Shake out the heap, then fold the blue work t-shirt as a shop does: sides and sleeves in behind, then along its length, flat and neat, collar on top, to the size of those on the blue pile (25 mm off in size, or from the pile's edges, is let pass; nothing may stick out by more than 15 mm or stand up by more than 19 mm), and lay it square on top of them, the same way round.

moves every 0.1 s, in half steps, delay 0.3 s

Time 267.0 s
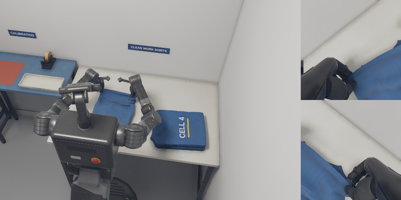C549 R486890599490597477511524596003t515537623i520555626m504555626r487549621l472551609e518847514 L429890606503597476486476404000t517451620i521440625m504443624r487447622l472445609e378849531

Rt505530486
hold
hold
hold
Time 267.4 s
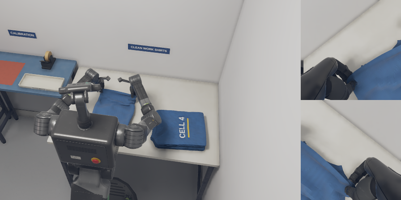C549 R485890599490597477511524596003t514537624i516555625m503555626r487548622l472550609e518847514 L429890606503597476486476404000t517451620i521440625m504443624r487447622l472445609e378849531

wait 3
R499482493504500499500 L499482493504500499500
R497466487509502498500 L500466487507500497500
R498454481512502498500 L498454481510500497500
R496454480510502500500 L499454480509500498500
R498454481510500500500 L498452481510498500500
R499456486510500500500 L499456486509498498500
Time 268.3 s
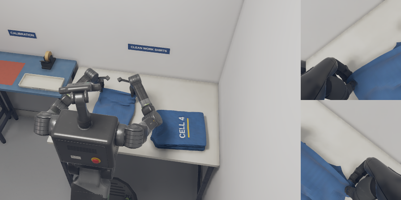C549 R485886598491598480511521597003t514537624i516555625m503555626r487548622l472549609e519848513 L430886605504598479486480403000t517451620i521440625m504443624r487447622l472445609e376850531

R500470490 L500470490
hold
hold
R499498498 L499498498
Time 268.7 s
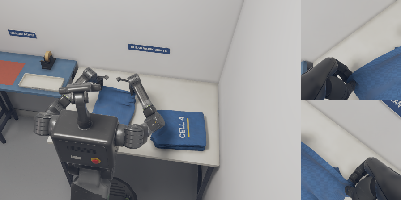C549 R485878595491599487512514598003t514537624i516555625m503555626r487548622l472549609e522849510 L429878602506599485487486402000t517451620i521440625m504443624r487447622l472445609e373851530

hold
hold
hold
hold
hold
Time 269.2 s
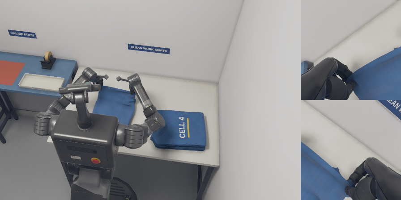C549 R485877595491599487512514598003t514537624i516555625m503555626r487548622l472549609e523849510 L429877602506599485486486402000t517451620i521440625m504443624r487447622l472445609e373851530

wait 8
R498468476504496499500 L495468475506504501500
R496438454510494497500e533498484 L493438454511508501500
R494418438515492496500 L491418438516510500500
R493418434513490497500 L491418435516510500500
R492420437512490498500 L490420436514510499500
